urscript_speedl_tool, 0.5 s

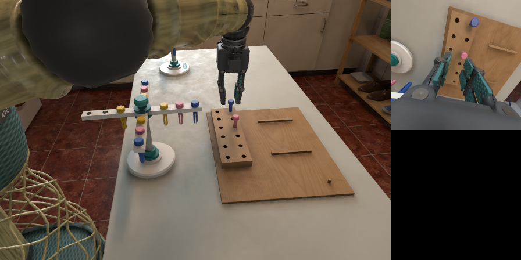R 91 417 695, 0 100 -1, 100 0 2, 30. Base. Camera 573, -2 62 79, 100 2 0

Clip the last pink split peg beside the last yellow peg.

speedl(in_tool([0.016, 0.043, 0.085, -0.01, 0.01, -0.08]), a=5)
rq_move(186)
set_base([0.000, 0.000, 0.000])
